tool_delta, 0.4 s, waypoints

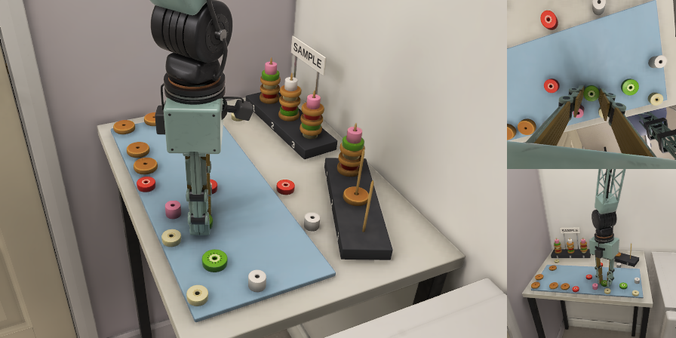R -78 622 731, 0 100 0, 0 0 -100, 40. Camera 659, 1 58 81, 100 -2 0

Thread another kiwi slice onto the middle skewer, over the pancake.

R502500484500500500499
